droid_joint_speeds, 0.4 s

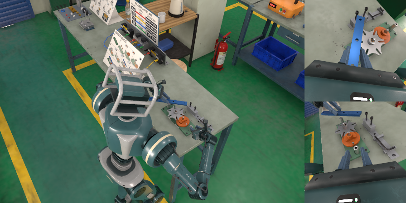R joints 15 41 -24 110 -100 58 -43, 456 -122 90, 32 78 -54, 92 -38 0, 32. L joints 30 50 -38 107 -109 55 -18, 503 173 86, 43 -57 -70, -80 -61 1, 29. Torso joints 449. Base. Camera -449 -679 1467, 46 49 -74, 74 -67 1

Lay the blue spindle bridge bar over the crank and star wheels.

[0.00, 0.00, 0.00, 0.00, 0.00, 0.00, 0.00, 0.71, 0.35, -0.31, -0.17, -0.27, 0.42, 0.38, -0.69, 1.00, 0.000, 0.000, 0.000, 0.000]
